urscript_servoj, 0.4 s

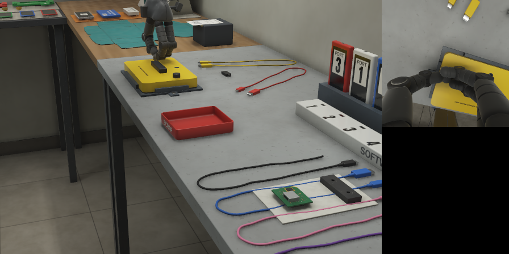R joints -29 142 13 114 -47 29 -93, 676 -447 890, -1 1 -100, -53 -85 0, 1, tips 0 -15 158, 15 -1 155, -15 19 161. Torso joints 499. Base. Camera -637 -1195 1278, 83 41 -37, 44 -90 -1
servoj([-0.5063, 2.4750, 0.2272, 1.9890, -0.8185, 0.5132, -1.6155])
rq_move(253)
set_thumb([0.000, -0.015, 0.158])
set_index([0.015, -0.001, 0.155])
set_middle([-0.015, 0.019, 0.161])
set_torso([0.499])
set_base([0.000, 0.000, 0.0000])

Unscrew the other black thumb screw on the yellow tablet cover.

servoj([-0.4859, 2.5469, 0.1503, 2.0045, -0.7070, 0.5279, -2.3954])
rq_move(255)
set_thumb([0.000, -0.002, 0.150])
set_index([0.015, -0.002, 0.154])
set_middle([-0.015, 0.002, 0.153])
set_base([0.000, 0.000, -0.0003])
